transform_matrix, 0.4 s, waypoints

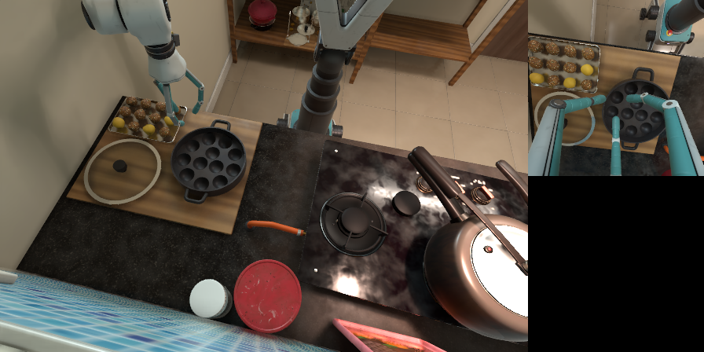R 442 -434 160, 0 -1 -100, 46 89 0, 45, tips 0 -29 199, 25 15 200, -25 14 199. Base. Camera 909 -160 759, -46 -4 -89, -13 99 2
matrix: -0.890 0.456 0.000 0.442 0.456 0.890 -0.005 -0.434 -0.002 -0.005 -1.000 0.160; gripper: 0.045; thumb: 0.000 -0.029 0.199; index: 0.025 0.015 0.200; middle: -0.025 0.014 0.199
base: 0.000 0.000 0.000

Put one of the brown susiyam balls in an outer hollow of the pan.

matrix: -0.886 0.464 -0.003 0.428 0.464 0.886 -0.002 -0.534 0.002 -0.003 -1.000 0.072; gripper: 0.046; index: 0.025 0.015 0.199
